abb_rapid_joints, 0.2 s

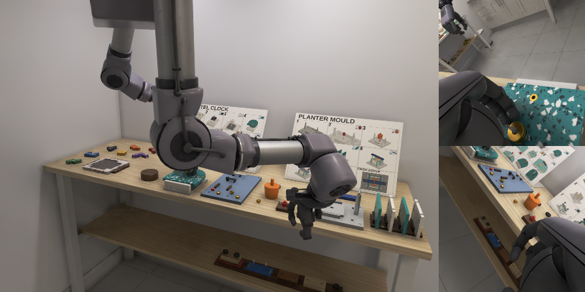R joints -5 -1 91 36 -77 -78, 359 -156 85, -1 2 -100, 30 95 2, 20, tips 15 22 108, 23 71 110, 5 43 74, -11 40 66, -27 38 59. L joints -20 36 84 76 -69 -102, 221 404 58, -1 1 -100, -12 99 1, 36, tips 15 -20 125, 23 -72 125, 5 -71 125, -11 -40 66, -27 -37 59. Torso joints 790. Base. Camera -83 -730 511, 34 89 -28, 94 -35 2
T_ROB_R: MoveAbsJ [-5.0,-1.3,91.0,36.1,-77.0,-78.1], vmax, fine, tool0;
T_ROB_R: g_MoveTo 20.4;
T_ROB_R: Set_thumb [15.2,21.8,108.2];
T_ROB_R: Set_index [23.1,71.1,109.7];
T_ROB_R: Set_middle [5.0,43.2,73.9];
T_ROB_R: Set_ring [-11.3,40.2,66.1];
T_ROB_R: Set_little [-27.1,38.0,59.2];
T_ROB_L: MoveAbsJ [-19.8,35.7,84.3,76.4,-68.9,-102.2], vmax, fine, tool0;
T_ROB_L: g_MoveTo 36.1;
T_ROB_L: Set_thumb [14.6,-20.4,124.7];
T_ROB_L: Set_index [22.7,-72.0,125.4];
T_ROB_L: Set_middle [5.0,-70.8,125.4];
T_ROB_L: Set_ring [-11.3,-40.4,66.3];
T_ROB_L: Set_little [-27.0,-37.3,59.2];
Set_torso [790.1];
Set_base [0.0,0.0,0.0];

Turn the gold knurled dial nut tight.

T_ROB_R: MoveAbsJ [-5.0,-1.3,91.1,36.0,-77.0,-78.1], vmax, fine, tool0;
T_ROB_R: g_MoveTo 20.3;
T_ROB_R: Set_thumb [15.1,21.6,108.0];
T_ROB_R: Set_index [23.3,71.0,109.6];
T_ROB_R: Set_middle [5.0,43.6,73.4];
T_ROB_R: Set_ring [-11.3,40.2,66.2];
T_ROB_R: Set_little [-27.3,37.7,58.8];
T_ROB_L: MoveAbsJ [-28.5,37.5,89.9,80.2,-47.8,-82.6], vmax, fine, tool0;
T_ROB_L: g_MoveTo 37.3;
T_ROB_L: Set_thumb [14.8,-20.4,124.8];
T_ROB_L: Set_index [23.2,-72.7,125.6];
T_ROB_L: Set_middle [5.0,-72.4,125.2];
T_ROB_L: Set_ring [-11.4,-40.4,66.4];
T_ROB_L: Set_little [-27.0,-37.3,59.3];
Set_base [0.0,0.2,0.0];
